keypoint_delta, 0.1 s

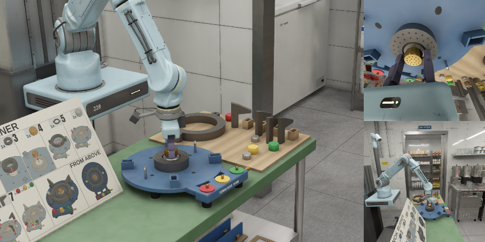R -57 664 1494, 0 100 0, -9 0 100, 42. Base. Camera 746, -1 37 93, 100 4 0

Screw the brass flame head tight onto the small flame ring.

R491500497528500510472500491 B500500500
